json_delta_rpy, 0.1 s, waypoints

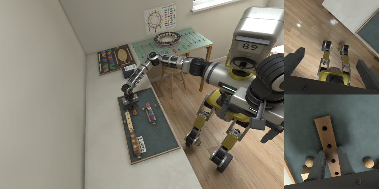R 404 -515 24, 0 0 -100, -92 40 0, 25. L 382 130 467, 0 0 -100, 0 -100 0, 110. Base. Camera 719 132 891, -38 -58 -72, -73 66 -15

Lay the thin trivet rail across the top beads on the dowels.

{"right": {"position": {"x": -1.0, "y": 2.3, "z": 31.4}, "rotation": {"roll": 0.0, "pitch": 0.0, "yaw": 0.3}, "grip": 0.14}, "base": {"forward": 0.4, "left": 0.3, "turn_left": 0.0}}
